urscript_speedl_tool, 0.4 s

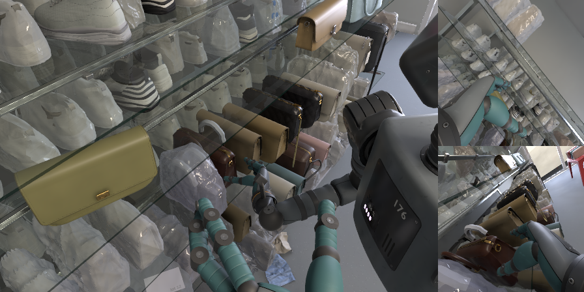R 34 758 739, -72 26 64, 66 0 75, 86, tips 15 -1 126, 21 97 127, 4 103 126, -13 103 122, -28 101 104. L 36 264 201, -7 -6 100, 99 10 8, 96, tips 15 12 123, 21 -106 124, 4 -106 125, -13 -107 122, -28 -104 102. Camera 866, -2 66 75, 100 3 0

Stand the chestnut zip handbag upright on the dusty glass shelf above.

speedl(in_tool([0.021, -0.005, 0.090, 0.00, 0.00, 0.00]), a=5) # right
rq_move(58) # right
set_thumb([0.001, 0.024, 0.003]) # right
set_index([0.001, -0.008, 0.002]) # right
set_middle([0.001, -0.007, 0.000]) # right
set_ring([0.000, -0.005, 0.000]) # right
set_little([0.000, -0.003, 0.001]) # right
speedl(in_tool([0.000, 0.001, -0.001, 0.00, 0.00, 0.00]), a=5) # left
rq_move(0) # left
set_thumb([0.000, 0.000, 0.000]) # left
set_index([0.000, 0.000, 0.000]) # left
set_middle([0.000, 0.000, 0.000]) # left
set_ring([0.000, 0.000, 0.000]) # left
set_little([0.000, 0.000, 0.000]) # left
